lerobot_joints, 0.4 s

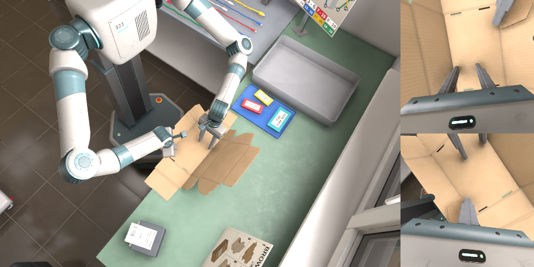R joints 81 40 -121 117 68 -47 34, 460 -140 847, -2 25 -97, 76 -63 -18, 0. L joints 54 21 -79 95 61 -75 -17, 553 -13 837, 2 -27 -96, -100 -5 0, 52. Torso joints 827. Base. Camera 851 -450 2123, -25 32 -91, 74 67 4
{"right_j1.pos": 80.8, "right_j2.pos": 39.6, "right_j3.pos": -120.6, "right_j4.pos": 116.7, "right_j5.pos": 67.8, "right_j6.pos": -47.4, "right_j7.pos": 34.5, "right_grip.pos": 0, "left_j1.pos": 54.1, "left_j2.pos": 21.2, "left_j3.pos": -78.5, "left_j4.pos": 94.8, "left_j5.pos": 61.1, "left_j6.pos": -74.8, "left_j7.pos": -17.5, "left_grip.pos": 41, "t1.pos": 826.9, "forward.pos": 0.0, "left.pos": 0.0, "turn_left.pos": 0.0}

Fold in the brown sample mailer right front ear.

{"right_j1.pos": 84.2, "right_j2.pos": 46.5, "right_j3.pos": -120.8, "right_j4.pos": 114.8, "right_j5.pos": 77.4, "right_j6.pos": -44.7, "right_j7.pos": 21.3, "right_grip.pos": 0, "left_j1.pos": 53.3, "left_j2.pos": 21.2, "left_j3.pos": -78.9, "left_j4.pos": 94.2, "left_j5.pos": 60.5, "left_j6.pos": -73.7, "left_j7.pos": -18.1, "left_grip.pos": 41, "t1.pos": 826.0, "forward.pos": -0.1, "left.pos": 0.1, "turn_left.pos": 0.0}
